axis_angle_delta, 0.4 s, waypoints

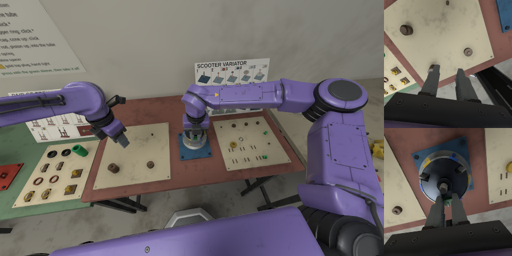R 436 -73 125, -1 0 -100, -10 -99 0, 18. L 425 216 176, 0 0 -100, -62 -78 0, 34. Base. Head -9 53. Camera 124 -11 604, 60 -9 -79, -15 -99 0

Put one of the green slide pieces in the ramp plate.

right position: 0.0 -0.4 0.1; rotation: 0.01 0.00 1.00 5.3; gripper: 0.0
left position: 0.0 0.0 0.0; rotation: 0.98 0.14 0.12 0.3
base: -0.1 0.0 0.0
